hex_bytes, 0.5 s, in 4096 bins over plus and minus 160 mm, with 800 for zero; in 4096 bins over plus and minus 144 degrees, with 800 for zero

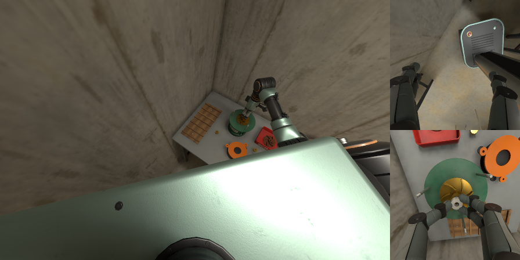R 316 682 438, -1 100 -2, -64 -2 -77, 9, tips 0 -13 144, 12 15 146, -12 12 146. L -273 813 -107, 0 100 0, 100 0 -4, 126, tips 0 75 146, 12 -74 147, -12 -74 147. Base. Camera 867, 0 90 44, 100 0 0

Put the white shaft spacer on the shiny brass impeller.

7F88078F27FA804800FFF800800800800800800800800800800800800800800800000800800800800800800800800800800800800
